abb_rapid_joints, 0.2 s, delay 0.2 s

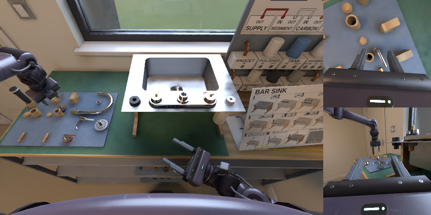R joints -31 59 -35 129 6 34 20, 290 -33 184, 46 86 20, 88 -47 0, 66. L joints 97 58 -116 65 -64 -11 158, 576 554 117, 21 35 -91, 86 -50 0, 48. Torso joints 764. Base. Head 0 53. Camera 126 -1 647, 60 0 -80, 0 -100 0
T_ROB_R: MoveAbsJ [-31.2,58.7,-34.9,128.8,6.0,33.7,20.1], vmax, fine, tool0;
T_ROB_R: g_MoveTo 65.9;
T_ROB_L: MoveAbsJ [96.7,58.3,-115.5,65.4,-64.0,-11.0,157.8], vmax, fine, tool0;
T_ROB_L: g_MoveTo 48.5;
Set_torso [764.2];
Set_base [0.0,0.0,0.0];
Set_head [0.0,53.0];

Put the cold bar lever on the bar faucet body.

T_ROB_R: MoveAbsJ [-32.9,60.0,-34.5,129.3,7.2,35.1,19.9], vmax, fine, tool0;
T_ROB_L: MoveAbsJ [97.9,59.9,-115.3,68.5,-65.0,-12.5,159.0], vmax, fine, tool0;
Set_base [26.6,27.7,0.1];
